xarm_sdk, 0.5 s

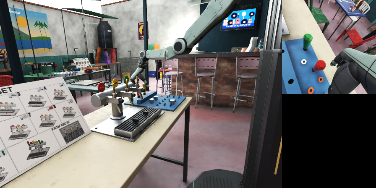R 683 -274 859, -27 -9 -96, 90 33 -28, 80, tips 20 -13 147, 20 121 150, 8 52 90, -14 48 79. Base. Camera 261 948 1149, 31 -92 -25, -95 -31 -4
arm.set_servo_cartesian([683.3, -273.7, 858.5, -163.7, -0.3, 110.0])
arm.set_gripper_position(593)
arm.move_thumb(19.6, -13.0, 147.4)
arm.move_index(20.0, 120.9, 149.7)
arm.move_middle(8.2, 52.0, 89.8)
arm.move_ring(-13.5, 48.2, 79.4)
base.move(0.0, 0.0, 0.0)

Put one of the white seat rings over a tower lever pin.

arm.set_servo_cartesian([648.0, -279.5, 897.5, -164.5, -0.4, 110.1])
arm.set_gripper_position(427)
arm.move_thumb(19.3, 5.0, 148.7)
arm.move_index(19.1, 109.3, 150.2)
arm.move_middle(8.2, 52.0, 90.0)
arm.move_ring(-13.5, 48.2, 79.6)
